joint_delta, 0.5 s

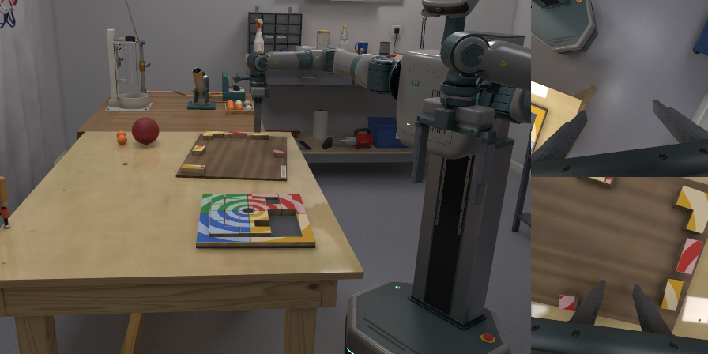R joints 91 114 -90 108 -90 91 27, 262 -709 92, 0 1 -100, -54 -84 -1, 53. L joints 111 58 -94 91 101 -103 34, 603 425 259, 0 0 -100, 0 100 0, 128. Torso joints 594. Base. Camera 1484 1032 620, -56 -76 -33, -81 58 2

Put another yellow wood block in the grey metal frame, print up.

R501536490337491491302500 L499500500500500500500500 B500500500
